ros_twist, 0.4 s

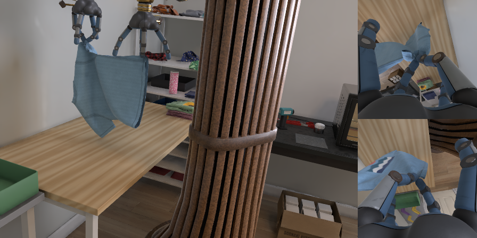R 248 259 1249, 0 0 -100, -91 40 0, 0, tips 0 -12 178, 115 0 177, 1 6 174, -116 0 177. L 477 428 1281, 0 0 -100, 62 78 0, 0, tips 0 11 177, 116 0 177, 0 -7 174, -128 0 172. Base. Camera -981 888 1427, 78 -54 -32, -54 -83 9

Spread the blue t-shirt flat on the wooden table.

right_twist: {linear: {x: 0.002, y: -0.002, z: 0.001}, angular: {x: 0.00, y: 0.00, z: 0.00}}
right_gripper: {position: 0.000}
right_thumb: {thumb_x: 0.000, thumb_y: 0.000, thumb_z: 0.000}
right_index: {index_x: 0.000, index_y: 0.000, index_z: 0.000}
right_middle: {middle_x: 0.000, middle_y: 0.000, middle_z: 0.000}
right_ring: {ring_x: 0.000, ring_y: 0.000, ring_z: 0.000}
left_twist: {linear: {x: 0.002, y: -0.002, z: 0.000}, angular: {x: 0.00, y: 0.00, z: 0.00}}
left_gripper: {position: 0.000}
left_thumb: {thumb_x: 0.000, thumb_y: 0.000, thumb_z: 0.000}
left_index: {index_x: 0.000, index_y: 0.000, index_z: 0.000}
left_middle: {middle_x: 0.000, middle_y: 0.000, middle_z: 0.000}
left_ring: {ring_x: 0.000, ring_y: 0.000, ring_z: 0.000}
cmd_vel: {linear: {x: 0.000, y: 0.000}, angular: {z: 0.000}}
